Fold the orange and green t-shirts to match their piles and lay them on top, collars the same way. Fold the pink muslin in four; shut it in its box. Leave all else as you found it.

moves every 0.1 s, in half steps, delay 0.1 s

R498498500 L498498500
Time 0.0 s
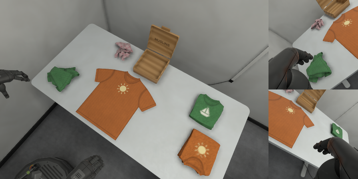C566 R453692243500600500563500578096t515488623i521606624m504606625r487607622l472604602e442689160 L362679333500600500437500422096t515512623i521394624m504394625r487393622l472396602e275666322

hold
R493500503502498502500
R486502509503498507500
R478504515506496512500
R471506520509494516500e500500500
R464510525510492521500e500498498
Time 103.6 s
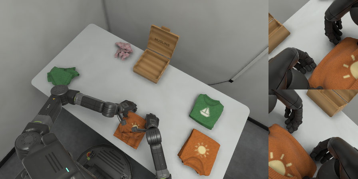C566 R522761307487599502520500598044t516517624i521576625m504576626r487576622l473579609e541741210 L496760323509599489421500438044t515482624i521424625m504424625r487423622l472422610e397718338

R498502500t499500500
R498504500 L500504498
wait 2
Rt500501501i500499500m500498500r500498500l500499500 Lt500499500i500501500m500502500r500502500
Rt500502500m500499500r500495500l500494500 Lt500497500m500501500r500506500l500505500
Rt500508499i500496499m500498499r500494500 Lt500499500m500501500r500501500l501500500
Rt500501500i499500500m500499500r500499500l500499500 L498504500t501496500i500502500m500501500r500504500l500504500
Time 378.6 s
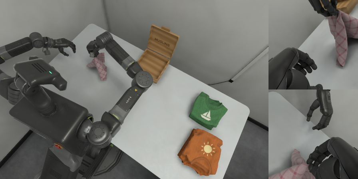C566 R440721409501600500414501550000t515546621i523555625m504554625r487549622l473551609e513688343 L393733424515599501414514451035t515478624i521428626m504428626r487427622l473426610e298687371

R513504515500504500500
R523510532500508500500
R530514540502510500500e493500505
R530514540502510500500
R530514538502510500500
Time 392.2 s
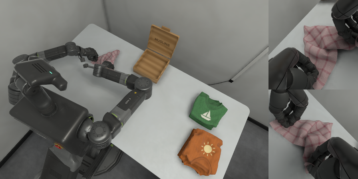C566 R451761403497600501529500596000t516544622i521558625m504557625r487552622l473554609e515699340 L427761427502600497420499440000t515450620i520444625m505447623r488448622l472446610e331716391

R503468495497498493500 L497466495507504506500t504482490l501501500
R508462494498496498500m501492497 L493462494503506503500t500509504i501502500m500499502r500503500l501504500
R509474496t502525487r500499500l500499500 L497472495t500507504i499504500m500501502r500504500l500504500
R505488497 Lt500506504m500502502r500500499l500500499
R500498498m500491496 L500498498t500501501i499503499m499500500
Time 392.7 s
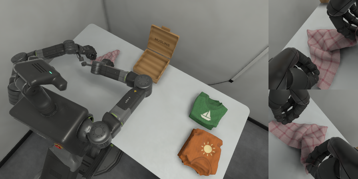C566 R453755402500600499527500596000t517544622i525556626m504557625r487551622l473553609e515695340 L426755426499600500418500443000t515457624i522446626m504448625r488452622l472450609e331714392

Lt501489496i499507497m500503498l500497500
R500498498 Lt501496499i499503499m500501499
hold
L502498498t501500500i499502499m500500501r500499501l500499500
L502498498498502498500t501501500i500502499r500498501l500498500
L502498498497504497500t500508501i500496500m500494500r500492500l499493500
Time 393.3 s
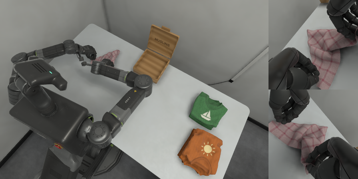C566 R453755402500600499527500596000t517544622i525556626m503556625r487551622l473553609e515695340 L426755426500600499418500443000t515456624i521446625m504448626r487449622l472446609e331714392

L502500498495504497500t500506501i500498500m500498500r500497500l500496500
L502500498497504497500t500508500i500495500m500494500r500493500l500494500
L502500498497504497500t500503500i500497500m500498500r500498500l501497500
L502498498497504497500t501505500i500495500m500494500r500494500l501494500
L502498498495504497500i500497500m500497500r500497500l500497500
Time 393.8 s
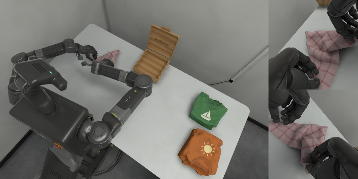C566 R453755402500600499527500596000t517544622i525556626m503556625r487551622l473553609e515695340 L427755426503600495416500446008t515465624i521441625m504442625r487441622l473438609e330714392

L502500498497504497500t500506500i500495500m500494500r500494500l500495500
L502500498497504497500t500503500i500497500m500497500r500497500l500498500
L502500498497504497500t500505500i500495500m500495500r500495500l500495500
L502498500497504497500t500502500i500498500m500498500r500498500l500499500
L502498498497504497500t500506500i500495500m500495500r500495500l500495500
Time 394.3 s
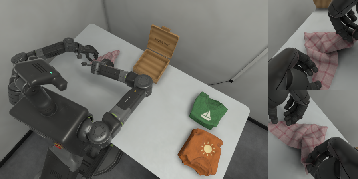C566 R453755402500600499527500596000t517544622i525556626m503556625r487551622l473553609e515695340 L427756427505600492414500449021t515471624i521435625m504435625r487434622l472433609e330714392

L502498498497504497500t500509500i500491500m500491500r500491500l500491500
L500506498496502499500t500509500m500491500l500491500
L500516498
L501520496
L500520498
